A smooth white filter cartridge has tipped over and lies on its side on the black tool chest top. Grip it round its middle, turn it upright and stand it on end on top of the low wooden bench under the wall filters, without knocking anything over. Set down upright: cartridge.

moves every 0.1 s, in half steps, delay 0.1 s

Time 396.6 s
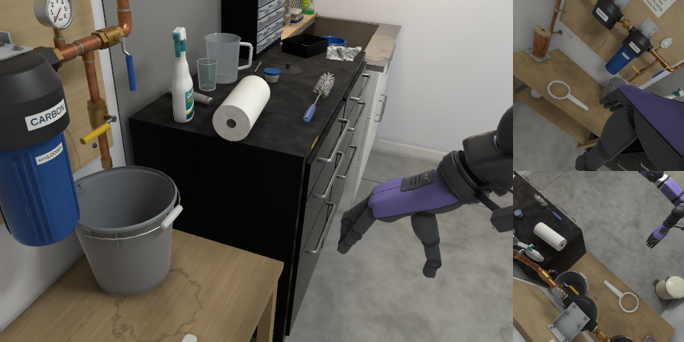C533 R544601352501600500407501537093t515490622i521603619m504605623r487605619l472601598e612535397

hold
Rt500498500i500502499
Rt500491498i500510495m500506497r500503499
Rt500482493i500522487m500515491r500511494l499506496
Rt500477486i500523482m500522484r500519488l498513490
Rt499482486i500517484m500521483r500523482l497519482
Rt499489489r500515488l497517482
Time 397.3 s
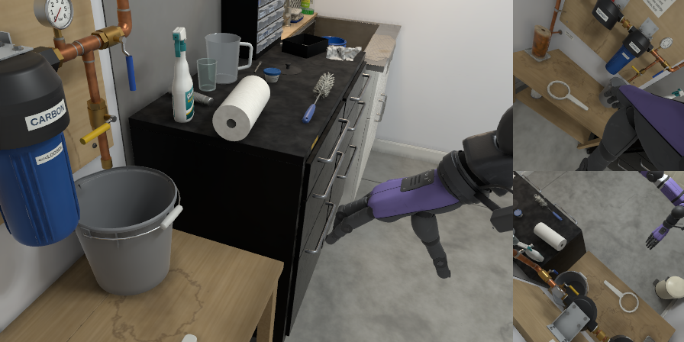C533 R544601352501600500407501537093t515470614i521625606m504622612r487619612l470610592e612535397

Rt500496494r500506494
Rr500504496
hold
R481504503498500506500
R455508510496500516500
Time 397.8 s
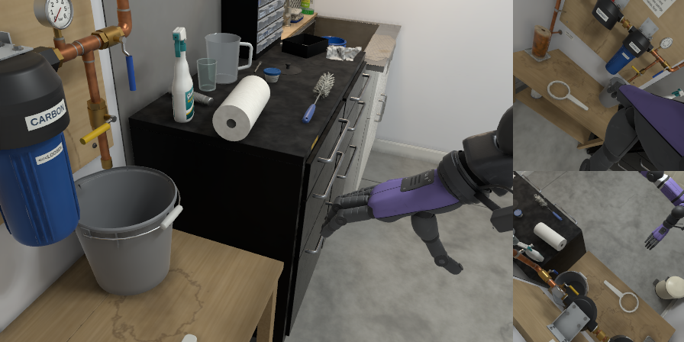C533 R543601352500600500407500537093t515463605i521630599m504632603r487632600l468624577e612535397

R433512523494500526500
R423512532492500531500
R419512547492502536500
R421508559494502536500
R430504573494504536500
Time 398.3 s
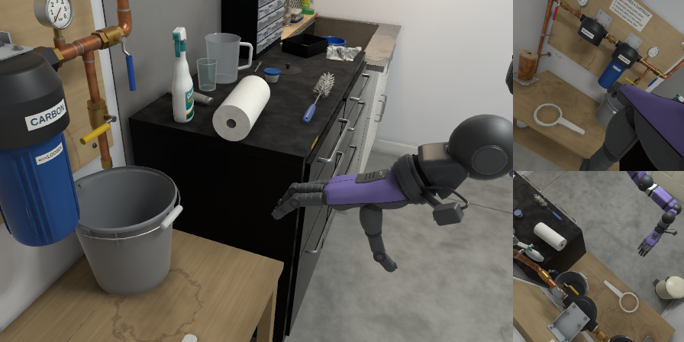C533 R524604361475597495410479538093t515463605i521630599m504632603r487633600l468624577e610555405

R437502582494504536500
R447504591496504533500
R453504597496504531500
R462504601498504527500
R472506603499502525500
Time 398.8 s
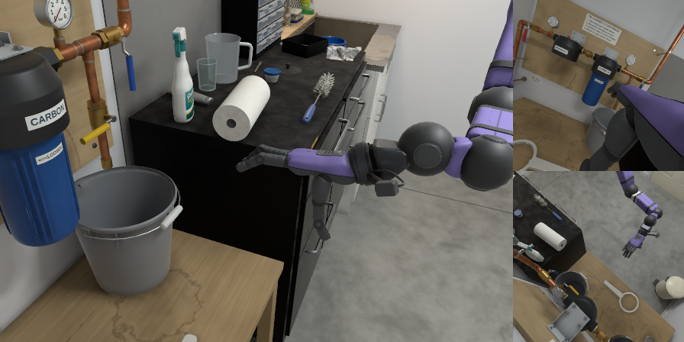C533 R508604384448585492421455542093t515463605i521630599m504632603r487633600l468624577e610580424

R478506603497500523500
R483508607498500521500
R486506606501500518500
R492506607502500516500
R496506608502498516500
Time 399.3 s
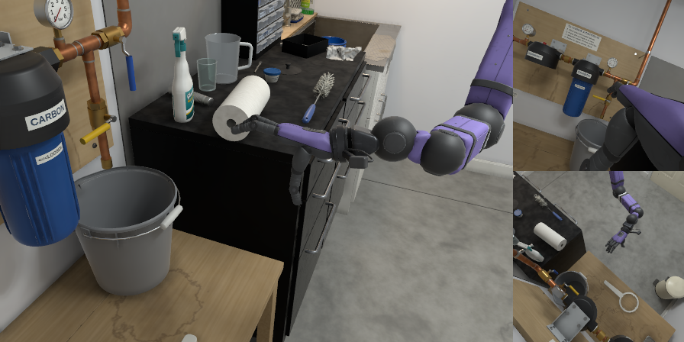C533 R502605412434574492430442542093t515463605i521630599m504632603r487633600l468624577e615597446

R499506610503498514500
R503506607504496512500
R503504605504496510500
R506504608505496509500
R507500606505496509500
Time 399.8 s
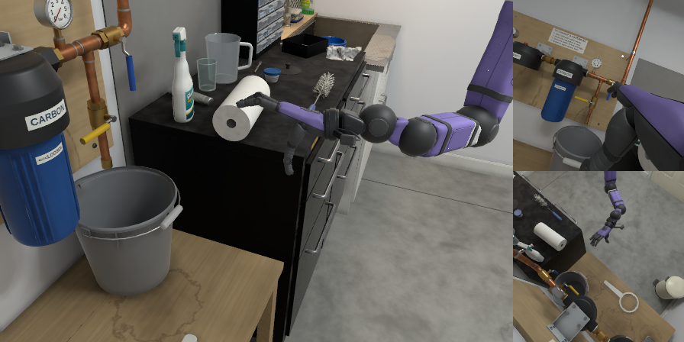C533 R502606440426567493435434538093t515463605i521630599m504632603r487633600l468624577e626607467

R507500606508498507500
R504498607509498506500
R501498606509498504500
R501498606509500504500
R499496605510502502500
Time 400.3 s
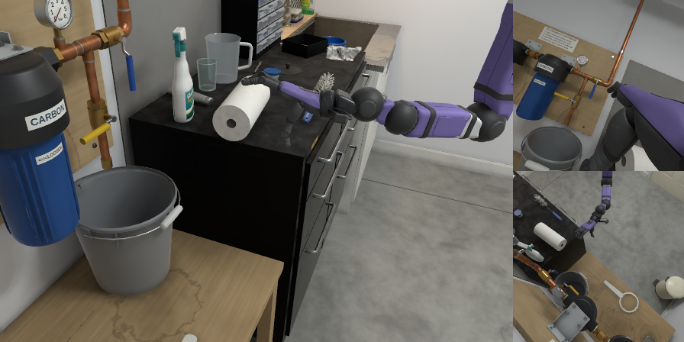C533 R504606469424564496438428531093t515463605i521630599m504632603r487633600l468624577e638610480

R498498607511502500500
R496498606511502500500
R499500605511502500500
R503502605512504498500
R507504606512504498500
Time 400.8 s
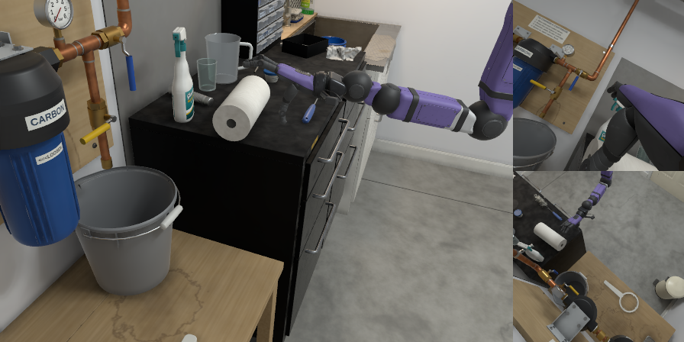C533 R504606498424565504438425525093t515463605i521630599m504632603r487633600l468624577e641610483

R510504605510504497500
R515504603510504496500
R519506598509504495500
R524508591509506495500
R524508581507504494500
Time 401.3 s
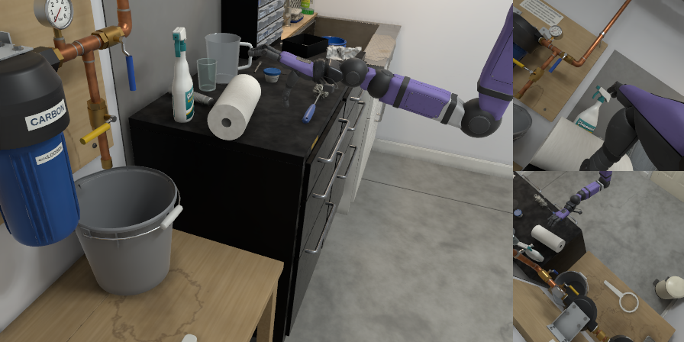C533 R508607525426567512436426520093t515463605i521630599m504632603r487633600l468624577e639610485

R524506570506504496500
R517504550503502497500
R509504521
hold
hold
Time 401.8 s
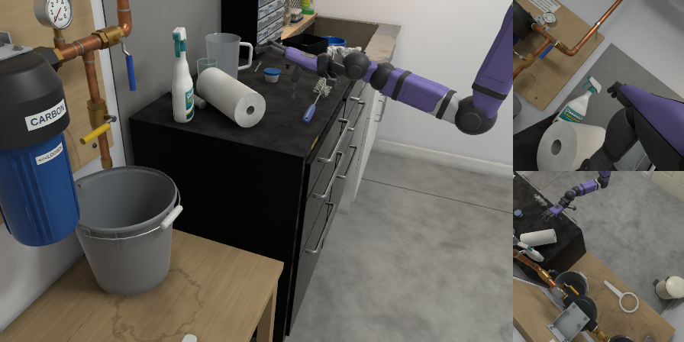C533 R512609538429568516434427519093t515463605i521630599m504632603r487633600l468624577e638610488

hold
B500496500
B500484500
B500469500
B500455500
B500446500
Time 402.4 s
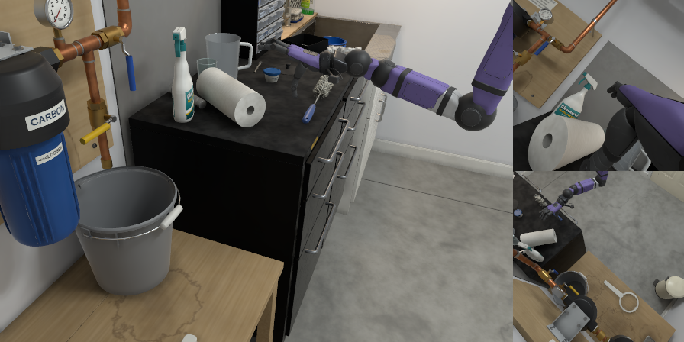C533 R515608546429568516434427519093t515463605i521630599m504632603r487633600l468624577e640610494

B500442500
B500443500
B500448500
B500458499
B500471499
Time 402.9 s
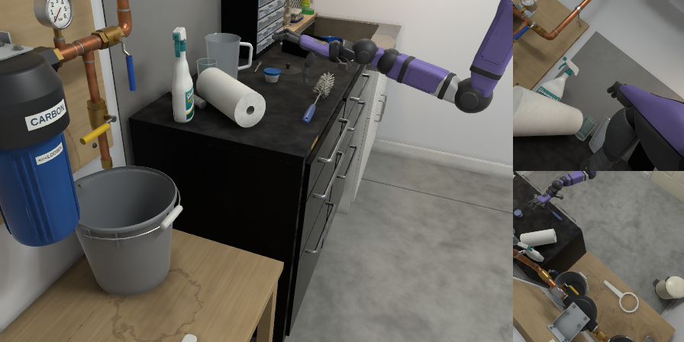C533 R527608574429568516434427519093t515463605i521630599m504632603r487633600l468624577e651610521

B500487500
hold
hold
hold
hold
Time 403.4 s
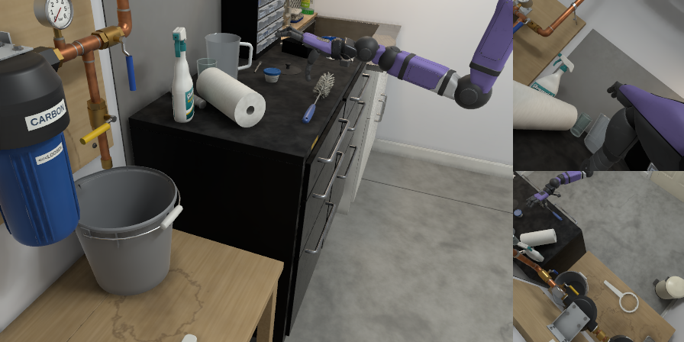C533 R528608578429568516434427519093t515463605i521630599m504632603r487633600l468624577e654610528

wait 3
R500498500e499506502
Re497512501
Re497518503
Re494522504
Re494526504
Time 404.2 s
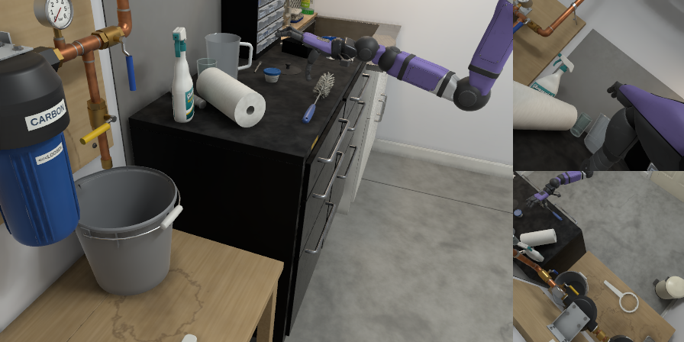C533 R528608578429568516434427519093t515463605i521630599m504632603r487633600l468624577e653612529

Re493530506
Re491534507
Re490538509
Re487540510
Re487540512
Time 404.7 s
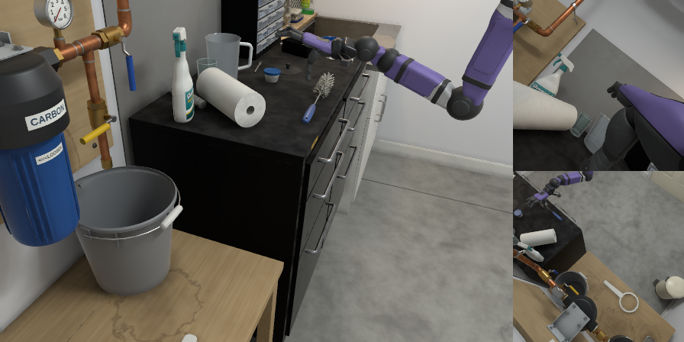C533 R528608578429568516434427519093t515463605i521630599m504632603r487633600l468624577e651620530

R500498500e485540511
Re485540511
Re484538513
Re483536515
Re481536514
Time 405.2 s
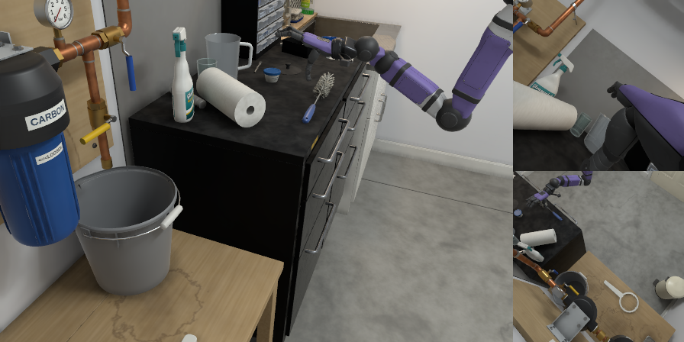C533 R528608578429568516434427519093t515463605i521630599m504632603r487633600l468624577e647631533

Re481536516
Re481536516
R501500498e481532516
Re483526515
R500502500e487520512
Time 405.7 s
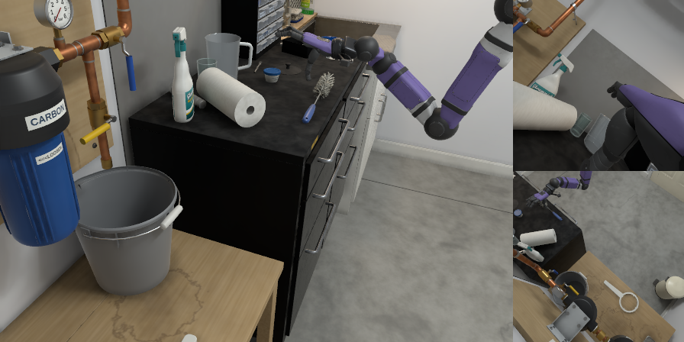C533 R528608578429568516434427519093t515463605i521630599m504632603r487633600l468624577e643640537

Re489516511
hold
Re493508506
hold
hold
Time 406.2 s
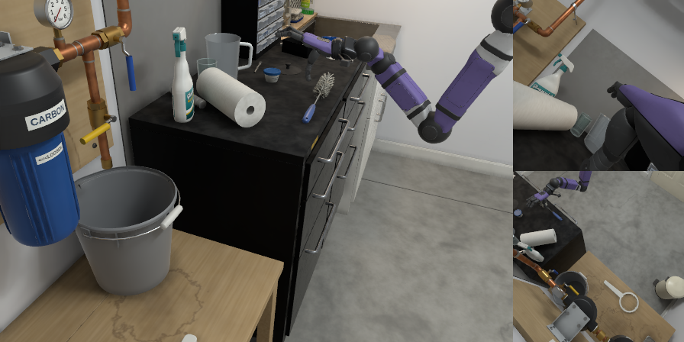C533 R528608578429568516434427519093t515463605i521630599m504632603r487633600l468624577e640644540

hold
hold
R486502497500490500500
R473500493500478500500
R462500493500470500500
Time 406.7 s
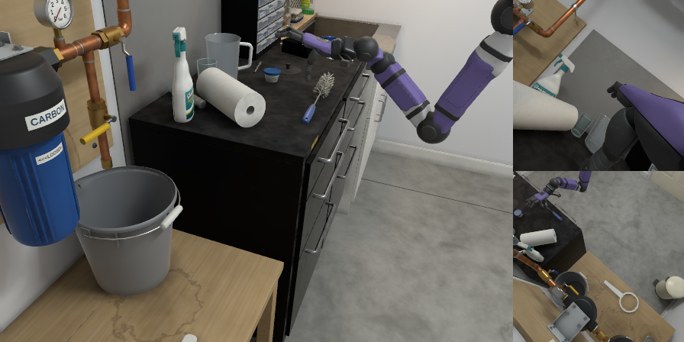C533 R527609578428568514434427517093t515463605i521630599m504632603r487633600l468624577e639644541

R459502490500466500500
R453500488500464500500
R451500487500462500500
R451500489500462500500
R452500490500462500500
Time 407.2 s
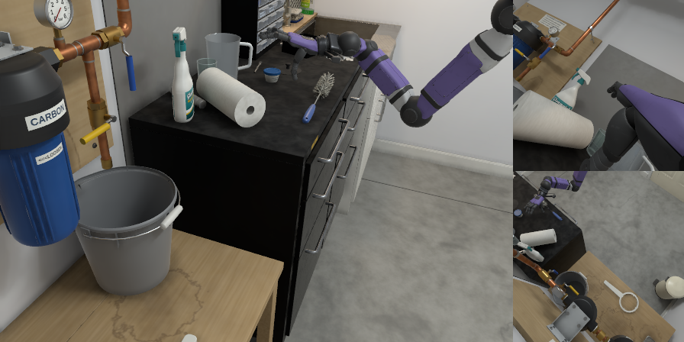C533 R516608574427568493432427496093t515463605i521630599m504632603r487633600l468624577e628636554

R451500489500462500500
R451500489498462499500
R452500490500464500500
R456498491500468500500
R462500491500472500500
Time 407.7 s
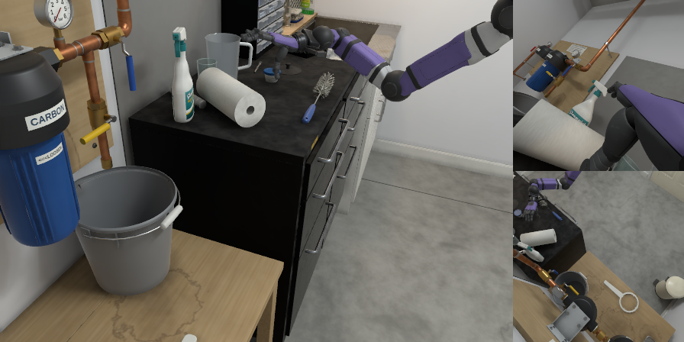C533 R503608571434568468438427473093t515463605i521630599m504632603r487633600l468624577e613620568

R470500494501478498500
R484502496501488498500
hold
hold
hold
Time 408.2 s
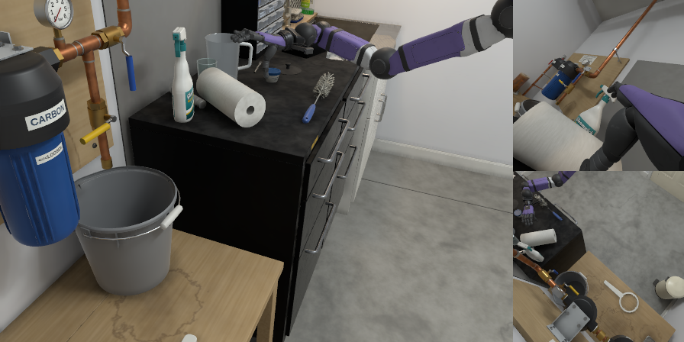C533 R497608569440568458443427463093t515463605i521630599m504632603r487633600l468624577e604607574

R489514496503500493500t500504503i500496504m500496504r500494505l502497504
R479530487508500486500t500509508i500488511m500488511r500487511l503491511
R473540483511500483500t500511509i500489510r500488510
R474546483511502483500t500507507i500499500m500499500r500495504l501496504
R472544484510502485500t501516508i500492504m500494502r500498502l501498502
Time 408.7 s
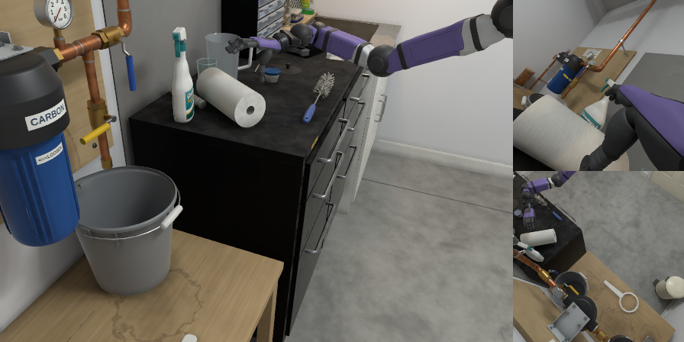C533 R494614567446575461437434460093t515470611i521621607m504623612r487623608l470617586e601604573

R474542485509500488500t500501501i500498502m500498501
R475540486506500491500t501506503i500497502m500497502
R479536487505502493500t501517507i500493503m500495502r500499500
R483532489504502495500t500496498i500501500m500500501
R485528490503500497500t500499500i500499501
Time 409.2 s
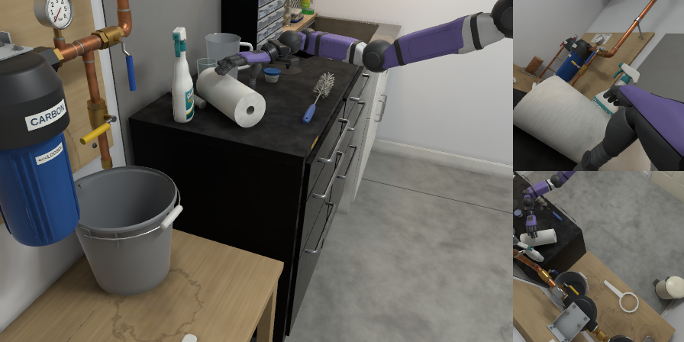C533 R488625563454582467430443456093t516482619i521617610m504619613r487620610l471615588e596600570

R488522493t500507502i500495502m500498501
R490518492t500495497i500501500m500501500
R491516494t500492496i500503499
R493510495
R496504499
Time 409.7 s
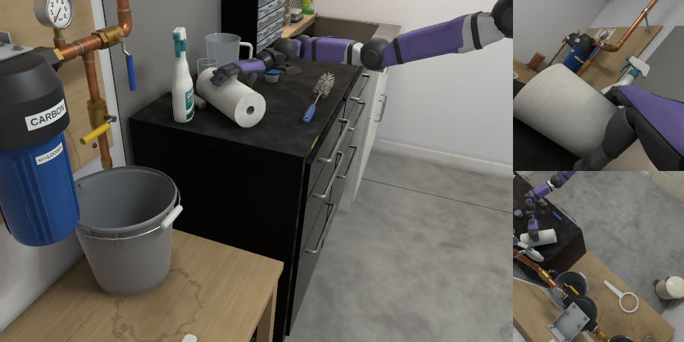C533 R485631561456583468429445455093t516481618i521616611m504619614r487620610l471615588e593598569

hold
hold
hold
R500500500501500498500t500505502i500494504m500494504r500496503l500497503
hold
Rt500505501i500494504r500496503
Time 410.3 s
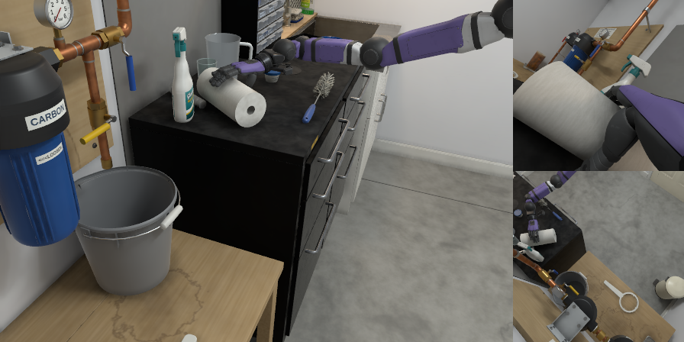C533 R484632560456584468429445455093t515475615i521617611m504619615r487619610l471614588e593597569

Ri500494503m500495503r500496503l500496503
Ri500495503m500495503r500496503l501495504
Rt499502501i500495503m500495503r500495503
Rm500495503r500495503l500495504
Rt500498499i500501499m500495502r500494503l500495504
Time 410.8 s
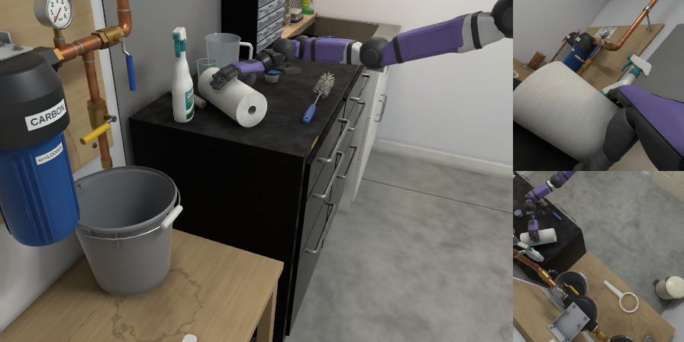C533 R484632560456584468429446455093t515481617i521608616m504610620r488613615l472608594e593597569

Ri500501499m500495502r500495503
Rm500495501r500495502l500495503
Rt500501500m500501500r500499500
Rt500510504i500496502m500499500r500498501
Rt500518506i500491503m500496501l500502499
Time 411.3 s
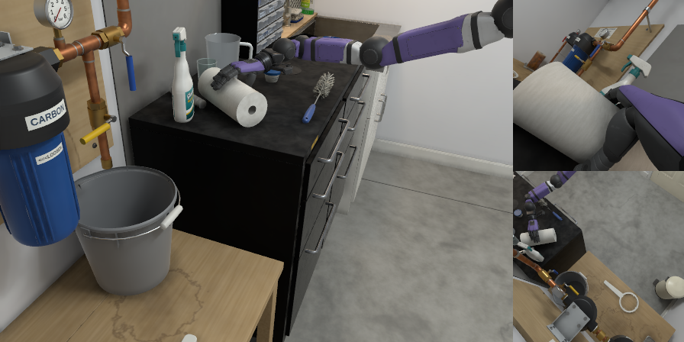C533 R484632560456584468429446455093t515480616i521609616m504605622r488607618l472601599e593597569

Rt501522506i500489504m500494501r500498501
Rm500493501r500494502l500501500
Rt500520503i499489503m500491501r500492503l500497502
Rr500494502l500496502
Rl500496502
Rt499520503r500494502l500498501
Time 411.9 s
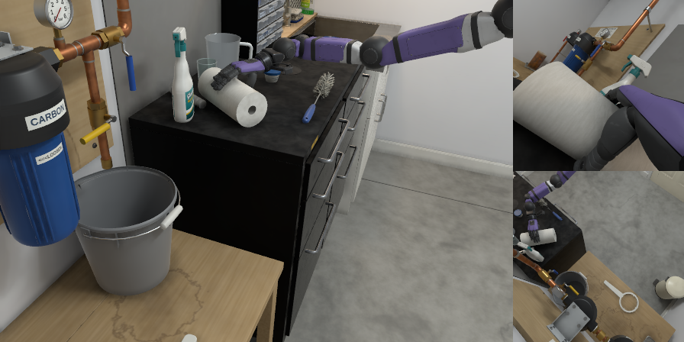C533 R484632561456584468429446454093t516485620i521606617m504605622r488608618l472602598e593597569

R501496498r500495502l500501500
R504482500501502503500
R510462497505500504500
R516446493509498506500t497519502i500489503r501494502
R522434478512498507500
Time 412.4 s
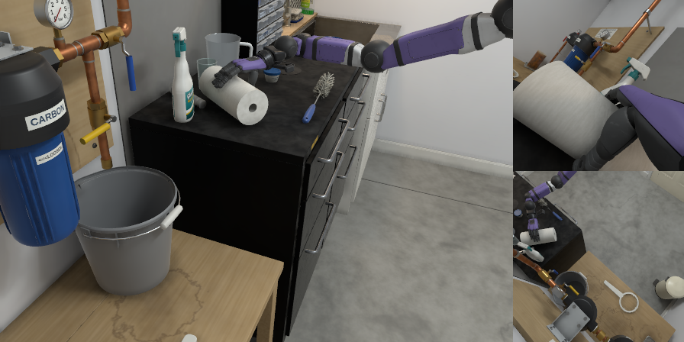C533 R486628560455584470430446454093t517485620i521606617m504605622r487608618l472602598e594600568

R530432456518498509500t495518502m501491502l500499501
R532434435523496513500
R535442419525494514500t494518502
R535454408525496514500
R533462401525496512500
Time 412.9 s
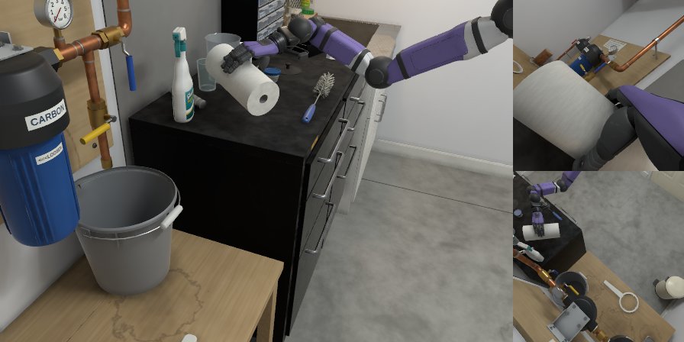C533 R493612548448584483436449443093t517485620i521606617m504605623r488607619l472602598e598611561

R530472398525496512500t493518501i501489503
R528476397523496513500
R529482395523494513500
R526486396523496512500t492517501m500490501l500499501
R527490395523496512500
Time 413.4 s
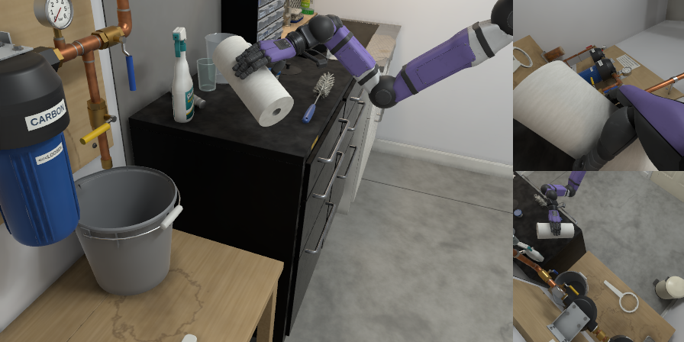C533 R500605522439579500444456430093t517486620i522606617m504605623r488608618l472602598e599620545

R527492395522496511500
R525494394521496513500
R524496396521496513500
R523500404522496511500
R517498419518498509500t491516501r501493502l501498501
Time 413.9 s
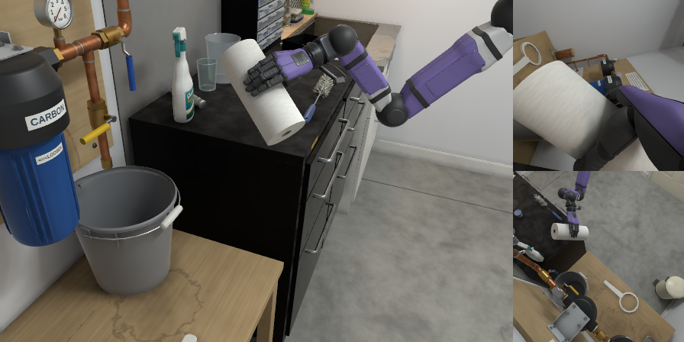C533 R507603494431571514450466420093t516485620i522606617m504605623r488608618l472601599e602626527

R515500431514498508500
R516500439512498509500
R512498449510498508500r500495502l500499500
R511500457509500506500
R508498464509500506500t492516501l500501500
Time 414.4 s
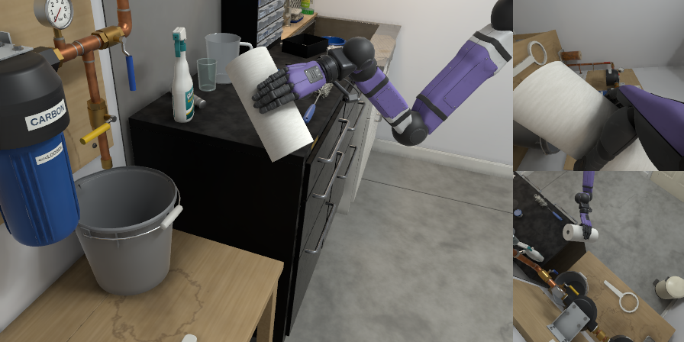C533 R510604476426564521454474415093t515485620i522606617m505605623r488607618l472601599e611633512

R510500463510500506500t493516501r500492503l500502499
R509500461510500506500
R510502454510500506500t494516501r500491503l500498501
R505502465509500506500
R502500484t495515501l499499501
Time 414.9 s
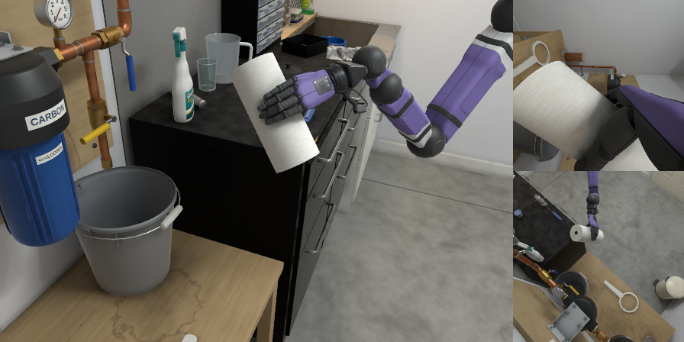C533 R513604464423559524456479413093t515485620i522606617m505605623r488608618l472603598e617634499

Rt495516501i499489503l499502499
R497496501502500501500
R498498499l500499500
hold
hold
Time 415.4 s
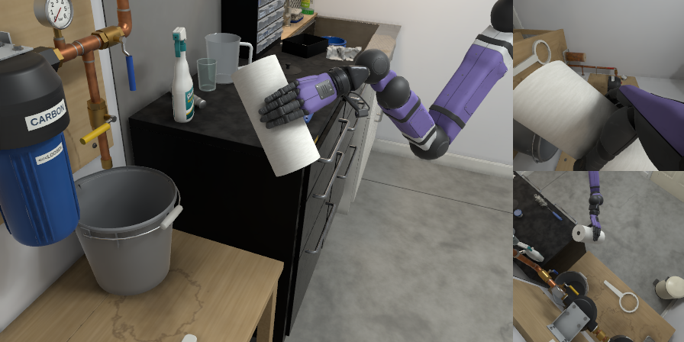C533 R513604462422558526457481412093t516485620i521606617m504605623r488607619l472603598e618633497

Rl500502499
hold
R498496499
hold
R498498499
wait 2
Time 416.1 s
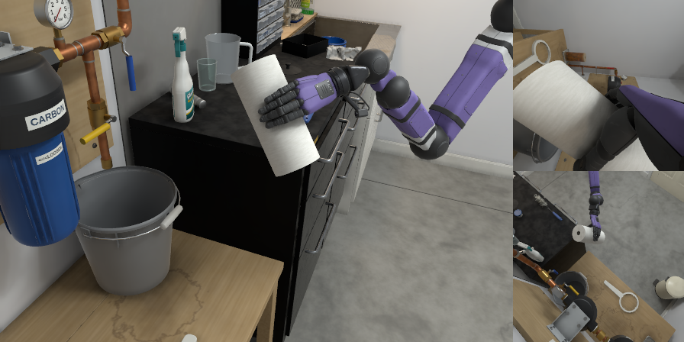C533 R513604462422558526457481412093t516485620i521606617m504605623r488607619l472604597e617633496

hold
R500504500e499506497
R500516500e499518497
R500530500e499530497
R500540500e502540501
R500550500e505546504
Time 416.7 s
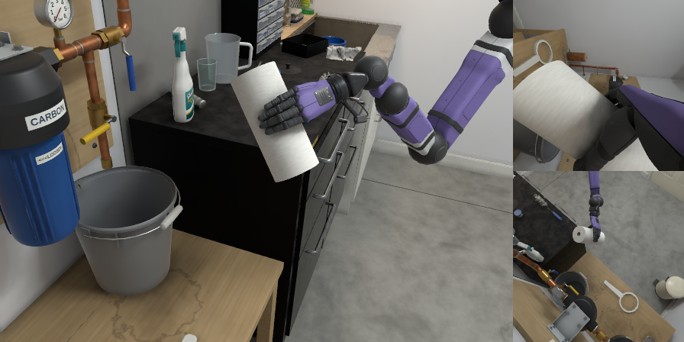C533 R513609462422558526456481412093t516485620i521606617m504605623r488607619l472604597e617637496

R500552500t493516502i501488504m500489502r501492503l500499501e507548505
R500546500e504544501
R500538500e499540497
R500538500i500489503m500491501r501490503l500499501e499540497
R500540500e499542497
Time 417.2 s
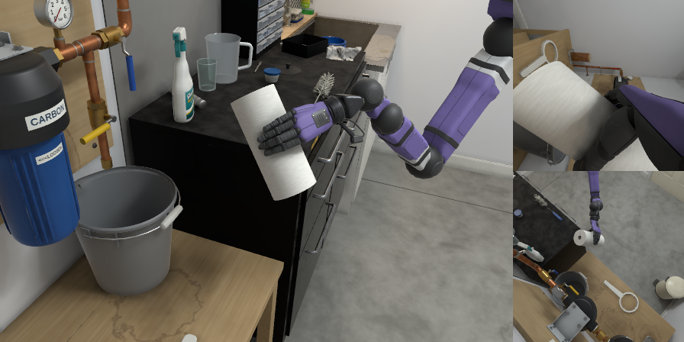C533 R513622462422558526456481412093t516484620i522605618m505604623r488607619l472602598e618649497

R500544500e500544500
R498542499e500544500
R498540499r500493502l500499501e499540497
R500540500e499540497
R500540500e499542497
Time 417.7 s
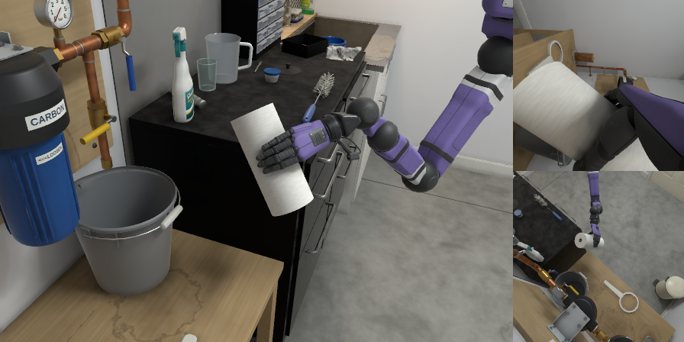C533 R513633462422557526456481412093t516484620i522605618m505604623r489606619l472601598e618661497

R500542500e500544500
R499540502e499542497
R499532502e494538493
R500520500e493526491
hold
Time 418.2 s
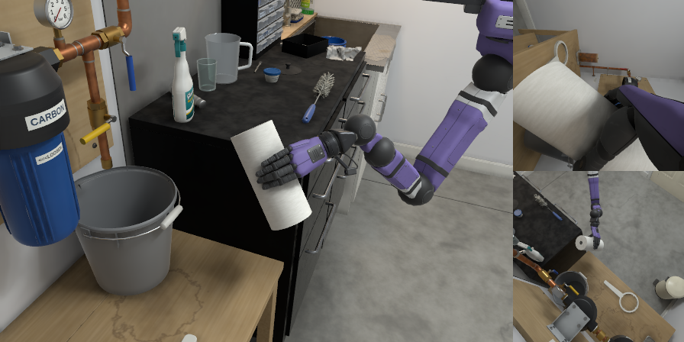C533 R513644462422558526457481412093t516484620i522605618m505604623r488606619l472601599e618672497

hold
hold
Rt494517502i499490503l501498501
hold
R496502499501500503500
R482516491507500509500i500489503l500501500
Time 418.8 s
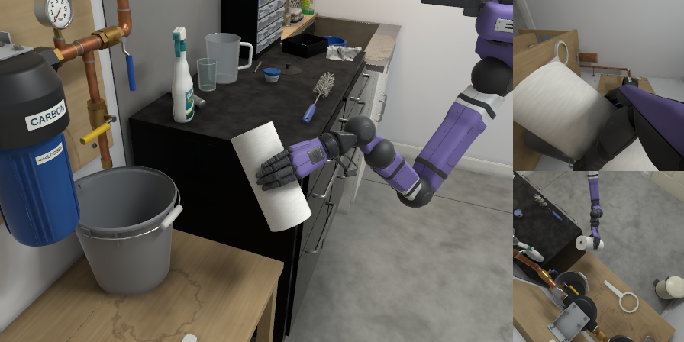C533 R513644462422557526456481412093t516484620i522606618m505604623r488606619l473600599e617673496

R467532485511500515500
R460546477516498519500
R456554476519498523500l500499501
R449566471522496526500
R443574471523496529500
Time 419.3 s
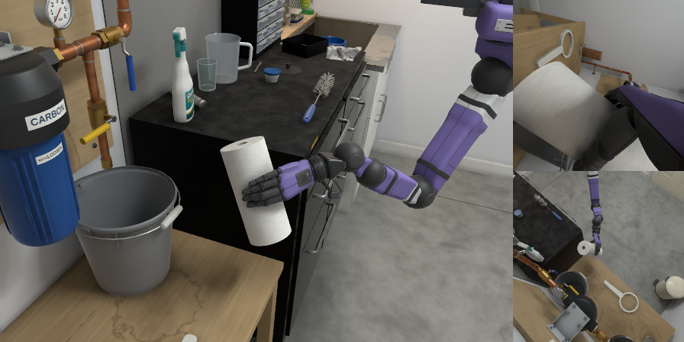C533 R503654457414541532460486410093t516484620i522605618m505604623r488606619l472601599e620675498

R442584473523498529500m500490502l500498501
R447590472522498526500
R452596474519496523500
R457596478517496522500l501501500
R464592483514498519500
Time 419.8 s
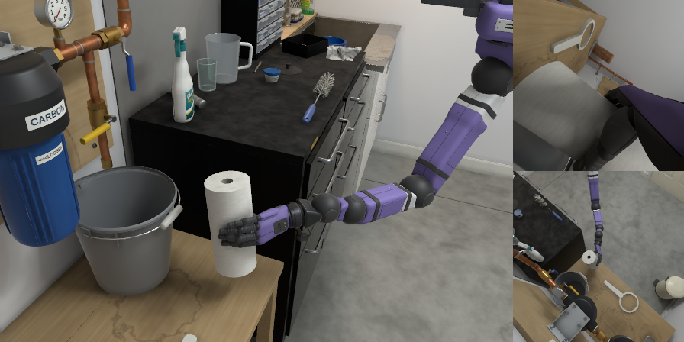C533 R488677451407514535464495407093t517484620i522605618m505604624r488606619l472600599e619675497

R473586487510498513500
R482574491508498507500l500499501
R487566495505500504500l500497501
R491556494503500503500
R493546495l500499500
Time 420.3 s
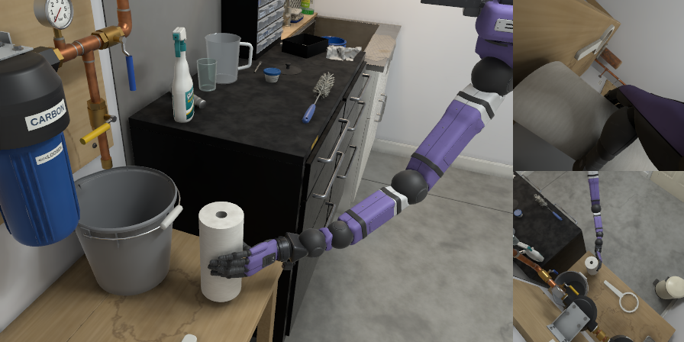C533 R483697448406503535465499406093t517484620i522605618m505604624r488606619l473600599e611668493

R496536499m501490501l500503499
R497524501
R499516502
Rt497517502r501491503l499500500
R503512503503500499500
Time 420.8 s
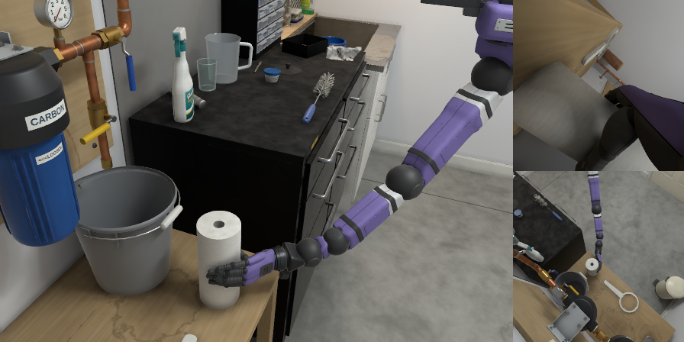C533 R482703447406501535465499406093t512484620i521605618m504604623r487607619l473602598e605662489

Rt500516502l499499501
Rr501490503l499500500
Rt500512502i500493502m501493501r501493502
R503510503t500503501i500498501m500498501r500498501l501500500
R503508503t500499499i500501499m500501499r500501499l501501499
R504506501t500498499i500502499m500502499r500502499l500502498
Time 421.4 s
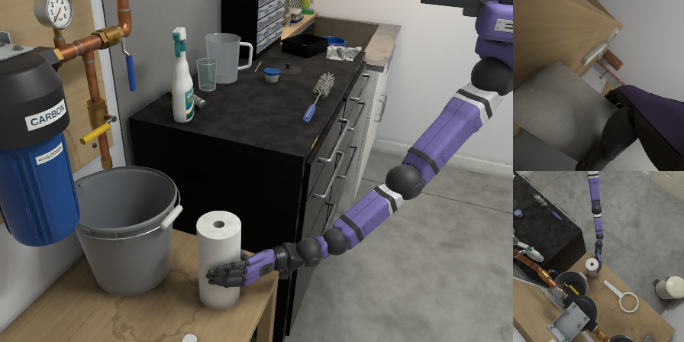C533 R482703448406501535465499406093t512484620i520607617m504605623r487608618l472602598e605662489

R503504503t500497498i501503498m500503498r501502498l500504497
R504500501t500496497i501504497m500505497r501504498l500505497
R504498500t502491495i501513491m500514490r500513491l499511492
R513498494t501488492i500517487m500515488r500515489l498513488
R527498491t502488491i500514490
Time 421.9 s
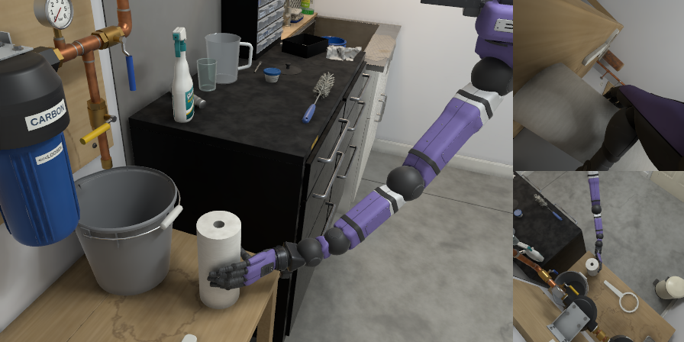C533 R483703448406501535465500406093t513476616i521616611m504615617r487617613l472611592e606663490

R542496487499500497500t501493493m500509493r500507494
R552490482498500495500r500504496l499504495
R563480478496500490500
R572472475493500484500
R579462474491500479500
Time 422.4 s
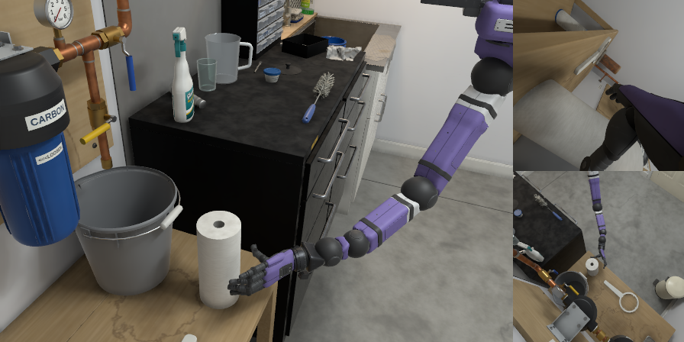C533 R496700443406508534466500406093t514466607i521626603m504627608r487628603l469621581e620673493

R580454472491500473500
R573450473488500470500
R562452475488500470500
R551456481488500470500
R541460484490500472500
